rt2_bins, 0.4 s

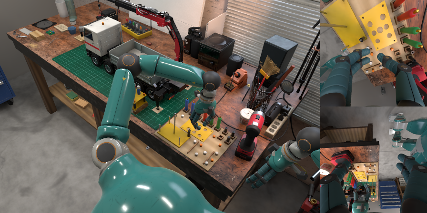R 360 -191 989, 4 33 -94, -99 12 0, 110, tips 0 -64 146, 12 63 147, -12 63 147. L 481 92 931, -1 3 -100, 81 -59 -3, 16, tips 0 17 146, 12 -16 147, -12 -16 146. Base. Camera -227 -184 1735, 60 41 -69, 57 -82 0

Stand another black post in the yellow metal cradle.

0 128 128 128 128 128 128 33 128 128 128 128 128 128 128 128 128 178 78 129 125 126 134 223 128 128 128 128 128 128 128 128 128 128 128 128
